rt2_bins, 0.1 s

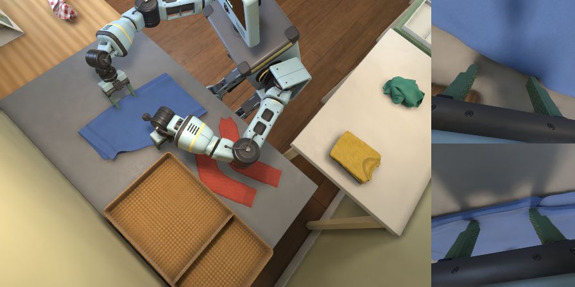R 646 -55 21, -15 45 -88, -94 -33 0, 80. L 563 202 28, 1 1 -100, -95 -32 -1, 79. Base. Camera 674 569 1041, -28 -24 -93, -88 46 14

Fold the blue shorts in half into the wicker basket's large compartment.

0 128 128 128 128 128 128 69 127 127 132 128 128 128 71 128 128 128
